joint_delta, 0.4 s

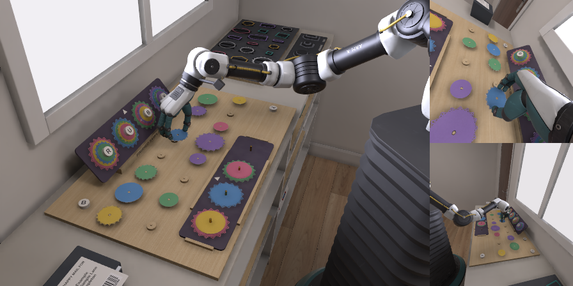R joints 25 41 78 54 -70 -27, 531 -475 76, 1 0 -100, 95 31 1, 44, tips 15 18 124, 24 76 125, 6 78 126, -10 41 57, -22 41 52. Torso joints 382. Base. Camera 793 435 756, -31 -73 -61, -93 38 2

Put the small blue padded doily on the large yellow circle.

R487389642408407536485t500507499i500498500m500494499r500501499l500500500 B500500500
